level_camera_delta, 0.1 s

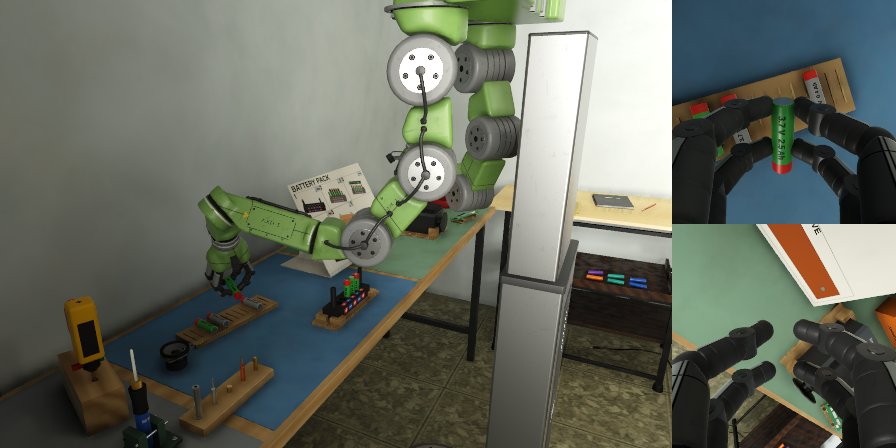R 221 383 1551, -12 94 32, -32 -34 88, 14, tips 18 -15 147, 18 15 146, -18 15 147, -18 -15 146. L -259 492 1079, -8 88 47, 83 -20 52, 11, tips 19 12 145, 18 -14 146, -18 -14 146, -18 12 144. Base. Camera 599, 0 30 95, 100 2 0

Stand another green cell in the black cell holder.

R500500500500500500501t500500500i500500500m500500500r500500500 L540489527527518508489t500468479i500545466m500545467r500458470 B500500500
